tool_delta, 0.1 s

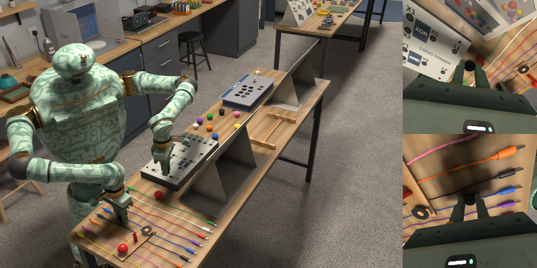R -347 1018 970, 0 100 0, -80 0 60, 25. L -182 920 1115, -1 100 0, -20 0 -98, 23. Base. Camera 1035, -3 56 83, 100 5 0

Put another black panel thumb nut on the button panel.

R503503491500500499475 L500500500500500500477 B500500500
